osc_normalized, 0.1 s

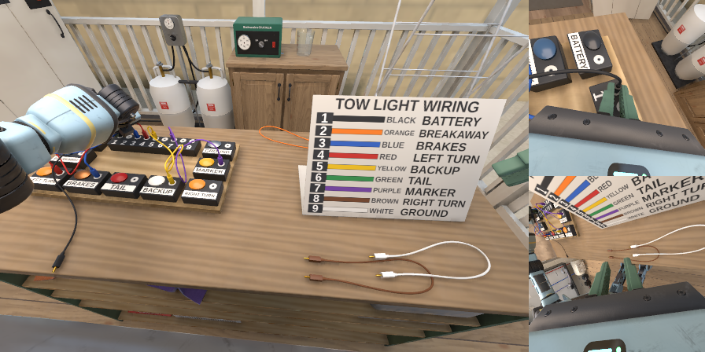R 423 -342 1120, 10 58 -81, 3 -82 -58, 26. L 720 543 933, 38 60 -71, 85 -53 1, 11. Base. Head 5 47. Camera 177 7 1346, 68 6 -73, 8 -100 0

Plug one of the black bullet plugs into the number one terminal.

[0.000, 0.000, 0.000, 0.000, 0.000, 0.000, 0.54, 0.000, 0.000, 0.000, 0.000, 0.000, 0.000, 0.53, 0.000, 0.000, 0.000, 0.000, 0.000]
